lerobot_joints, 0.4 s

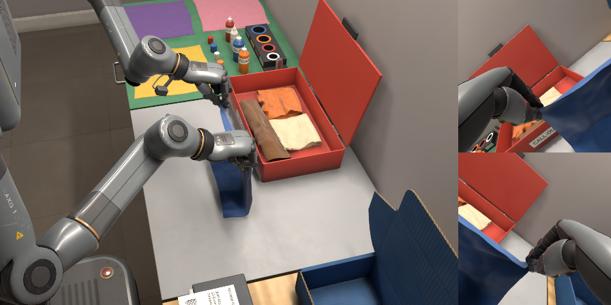R joints 3 36 -40 115 -19 -55 62, 547 -151 175, 35 0 -94, 94 1 35, 0, tips 14 43 124, 24 52 125, 6 45 63, -14 43 56. L joints 48 55 -88 113 -12 -59 102, 554 68 174, 35 -6 -94, -93 14 -35, 0, tips 14 -41 124, 24 -52 125, 6 -44 67, -13 -42 60. Torso joints 792. Base. Camera 300 -844 971, 20 67 -72, 96 -28 1
{"right_j1.pos": 2.8, "right_j2.pos": 36.4, "right_j3.pos": -40.2, "right_j4.pos": 114.7, "right_j5.pos": -19.5, "right_j6.pos": -55.4, "right_j7.pos": 61.9, "right_grip.pos": 0, "right_thumb_x.pos": 13.7, "right_thumb_y.pos": 42.6, "right_thumb_z.pos": 123.8, "right_index_x.pos": 23.9, "right_index_y.pos": 51.6, "right_index_z.pos": 125.3, "right_middle_x.pos": 5.6, "right_middle_y.pos": 45.1, "right_middle_z.pos": 63.2, "right_ring_x.pos": -13.5, "right_ring_y.pos": 42.6, "right_ring_z.pos": 56.4, "left_j1.pos": 48.3, "left_j2.pos": 54.6, "left_j3.pos": -88.2, "left_j4.pos": 112.8, "left_j5.pos": -12.0, "left_j6.pos": -59.1, "left_j7.pos": 102.2, "left_grip.pos": 0, "left_thumb_x.pos": 14.4, "left_thumb_y.pos": -40.6, "left_thumb_z.pos": 124.4, "left_index_x.pos": 23.9, "left_index_y.pos": -51.8, "left_index_z.pos": 125.4, "left_middle_x.pos": 5.6, "left_middle_y.pos": -44.0, "left_middle_z.pos": 67.4, "left_ring_x.pos": -13.4, "left_ring_y.pos": -41.6, "left_ring_z.pos": 59.7, "t1.pos": 792.0, "forward.pos": 0.0, "left.pos": 0.0, "turn_left.pos": 0.0}

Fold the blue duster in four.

{"right_j1.pos": 5.2, "right_j2.pos": 34.1, "right_j3.pos": -40.6, "right_j4.pos": 106.6, "right_j5.pos": -21.5, "right_j6.pos": -50.3, "right_j7.pos": 63.8, "right_grip.pos": 1, "right_thumb_x.pos": 18.5, "right_thumb_y.pos": 55.0, "right_thumb_z.pos": 119.9, "right_index_x.pos": 22.9, "right_index_y.pos": 38.1, "right_index_z.pos": 120.3, "right_middle_x.pos": 5.6, "right_middle_y.pos": 45.1, "right_middle_z.pos": 63.1, "right_ring_x.pos": -13.4, "right_ring_y.pos": 42.3, "right_ring_z.pos": 56.6, "left_j1.pos": 47.6, "left_j2.pos": 50.7, "left_j3.pos": -88.4, "left_j4.pos": 104.4, "left_j5.pos": -14.6, "left_j6.pos": -54.9, "left_j7.pos": 104.4, "left_grip.pos": 0, "left_thumb_x.pos": 17.6, "left_thumb_y.pos": -49.2, "left_thumb_z.pos": 121.7, "left_index_x.pos": 22.8, "left_index_y.pos": -43.8, "left_index_z.pos": 123.0, "left_middle_x.pos": 5.6, "left_middle_y.pos": -43.9, "left_middle_z.pos": 66.8, "left_ring_x.pos": -13.5, "left_ring_y.pos": -41.5, "left_ring_z.pos": 59.8, "t1.pos": 791.4, "forward.pos": 0.0, "left.pos": 0.0, "turn_left.pos": 0.0}
